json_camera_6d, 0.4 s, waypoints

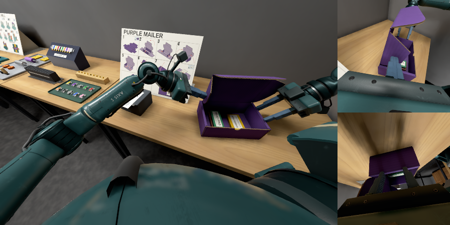R 365 2 431, -65 49 58, -5 74 -67, 50. L 125 -64 414, 90 26 34, 4 74 -67, 0. Base. Head -16 48. Camera 399, 0 -68 -74
{"right": {"position": [0.365, 0.002, 0.431], "rotation": [0.757, 0.471, 0.453, -0.055, 0.736, -0.674], "gripper": 0.050}, "left": {"position": [0.125, -0.064, 0.414], "rotation": [0.425, -0.620, -0.660, 0.040, 0.741, -0.671], "gripper": 0.000}, "base": [0.000, 0.000, 0.000], "head": [-0.286, 0.831]}

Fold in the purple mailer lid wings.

{"right": {"position": [0.365, 0.012, 0.442], "rotation": [0.773, 0.462, 0.434, -0.055, 0.731, -0.681], "gripper": 0.050}, "left": {"position": [0.169, -0.065, 0.418], "rotation": [0.304, -0.705, -0.640, 0.278, 0.709, -0.648], "gripper": 0.001}, "base": [0.000, 0.000, 0.000], "head": [-0.285, 0.830]}
